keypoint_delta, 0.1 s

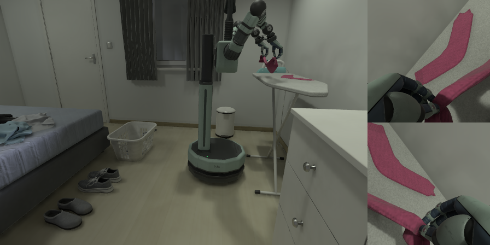R 660 24 1558, -10 99 4, 99 10 -10, 0, tips 14 45 101, 18 57 104, 3 53 105, -11 52 102. L 671 21 1827, -11 99 1, -99 -11 12, 0, tips 14 -44 103, 18 -57 105, 3 -53 105, -11 -51 102. Base. Camera 1066, 0 32 95, 100 0 0

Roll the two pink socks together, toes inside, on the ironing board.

R503497478496500497496501503t500508496i500494499m500497499r500500500 L477497481497499501497500499t500489495i500506498m500505498r500500500 B500500500
